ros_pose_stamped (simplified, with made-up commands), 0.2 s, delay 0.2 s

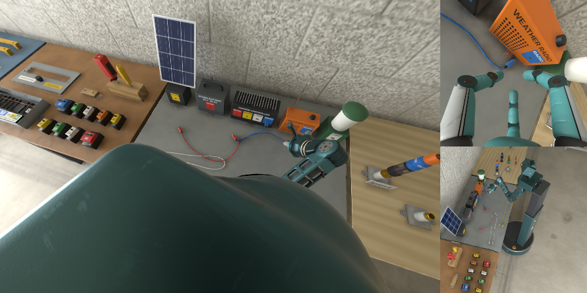R 556 -5 81, 65 7 -75, 46 -83 32, 41, tips 0 -29 152, 25 14 152, -25 14 152. Base. Head 41 64. Camera 77 40 720, 33 29 -90, 66 -75 0
pose: {position: {x: 0.5562, y: -0.0047, z: 0.0806}, orientation: {x: 0.892, y: 0.284, z: 0.345, w: 0.069}}
gripper: {position: 0.0411}
thumb: {thumb_x: 0.0000, thumb_y: -0.0292, thumb_z: 0.1521}
index: {index_x: 0.0250, index_y: 0.0144, index_z: 0.1522}
middle: {middle_x: -0.0248, middle_y: 0.0143, middle_z: 0.1524}
base: {forward: 0.0000, left: 0.0000, turn_left: 0.000}
head: {pan: 0.723, tilt: 1.120}

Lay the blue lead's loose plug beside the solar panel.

pose: {position: {x: 0.5785, y: -0.0163, z: 0.0721}, orientation: {x: 0.901, y: 0.266, z: 0.333, w: 0.080}}
gripper: {position: 0.0408}
thumb: {thumb_x: 0.0000, thumb_y: -0.0293, thumb_z: 0.1521}
index: {index_x: 0.0248, index_y: 0.0149, index_z: 0.1522}
middle: {middle_x: -0.0248, middle_y: 0.0144, middle_z: 0.1524}
